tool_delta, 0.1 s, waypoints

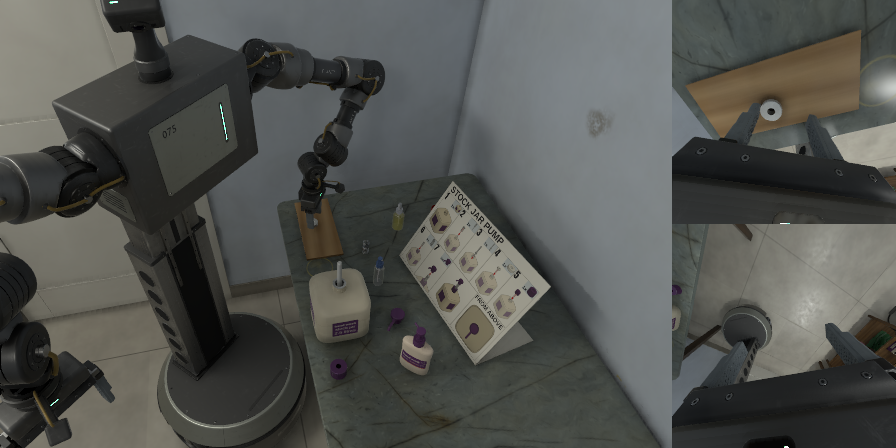R -388 724 300, 0 100 0, -56 0 -83, 110. L -70 1123 1152, 0 100 0, -29 0 -96, 64. Base. Camera 1189, 0 71 71, 100 0 0

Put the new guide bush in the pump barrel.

R500500501 L491488498500500494500 B500500501
